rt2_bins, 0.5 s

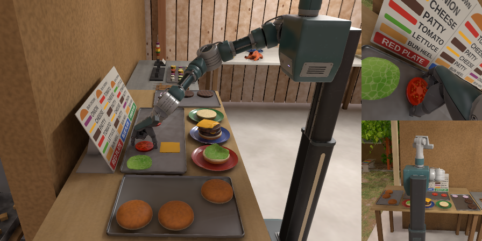R 660 34 19, -1 -1 -100, 97 -24 -1, 60, tips 15 -5 124, 15 98 126, 6 44 74, -10 40 66, -22 39 60. Base. Camera 517 1080 639, -1 -90 -43, -100 0 2

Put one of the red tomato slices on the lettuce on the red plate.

0 128 128 126 128 128 128 134 128 137 125 128 119 124 128 128 128 128 128 128 128 128 128 128 128 128
